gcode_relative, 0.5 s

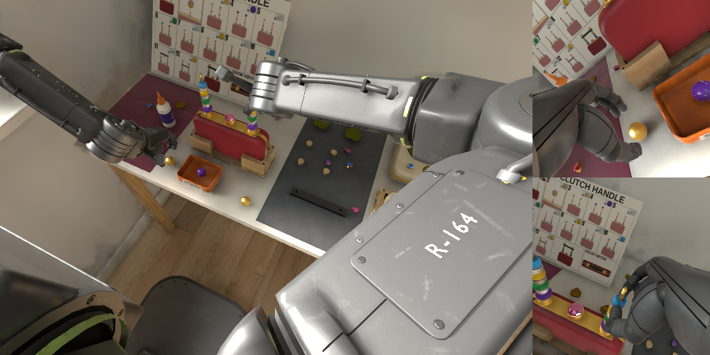R 533 -33 215, 1 42 -91, 100 -1 1, 7, tips 16 24 90, 15 50 91, 6 37 53, -9 36 47, -18 35 43. L 425 166 41, -1 0 -100, -99 -17 1, 45, tips 13 -11 104, 20 -68 105, 6 -68 105, -8 -34 55, -18 -33 50. Base. Camera 149 -220 644, 47 17 -87, 41 -91 4

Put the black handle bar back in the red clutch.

T1 G91 G1 X0.0 Y0.0 Z0.0 A0.0 B0.0 C0.0 S29.1
T1 M100 (thumb) -3.0 -13.8 1.1
T1 M100 (index) -2.3 17.1 0.2
T1 M100 (middle) 0.0 -0.2 5.3
T1 M100 (ring) 0.3 -1.0 4.4
T1 M100 (little) -0.1 -1.2 3.5
T2 G91 G1 X0.0 Y0.0 Z0.0 A0.0 B0.0 C0.0 S45.3
